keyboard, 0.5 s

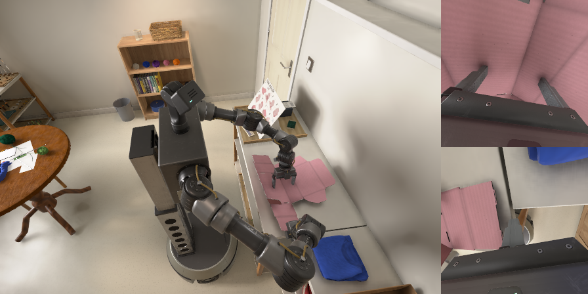R 295 1110 423, -5 97 25, 18 26 -95, 0. L 319 1087 719, 3 97 -24, 98 1 18, 108. Base. Camera 1127, -4 72 69, 100 5 0

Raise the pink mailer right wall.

R> a4 w18 i13 j2 L> a7 r4 s3 i1 q2 l7
